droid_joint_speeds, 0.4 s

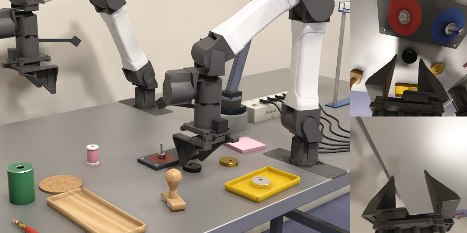R joints 1 26 73 82 90 3, 399 -295 117, -3 -1 -100, 3 100 -1, 75. L joints 21 0 127 53 90 110, 297 167 27, 1 0 -100, -100 0 -1, 56. Camera 1139 1058 501, -63 -72 -29, -75 66 2

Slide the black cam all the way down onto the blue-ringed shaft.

[0.00, 0.00, 0.00, 0.00, 0.00, 0.00, 0.00, -0.01, 0.03, 0.07, -0.10, 0.00, 0.00, 0.25]
